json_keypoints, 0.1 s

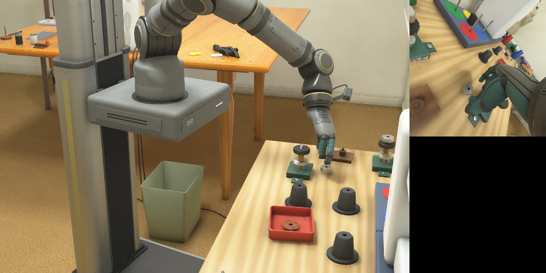R 529 -53 28, 1 0 -100, 47 -88 0, 25, tips 13 14 91, 13 65 91, 5 37 63. Base. Camera 842 -1147 544, -45 80 -38, 87 49 0
{"arm": {"points": [528.4, -53.5, 148.4, 518.5, -33.7, 28.4, 539.6, -72.9, 28.4], "thumb": [13.1, 13.9, 90.6], "index": [13.3, 65.2, 91.4], "middle": [5.3, 36.9, 62.7]}, "base": [0.0, 0.0, 0.000]}

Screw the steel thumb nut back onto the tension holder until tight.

{"arm": {"points": [534.6, -52.0, 128.1, 524.7, -32.2, 8.0, 545.8, -71.5, 8.1], "thumb": [13.1, 13.8, 90.6], "index": [13.2, 65.2, 90.8], "middle": [5.3, 36.9, 63.0]}}
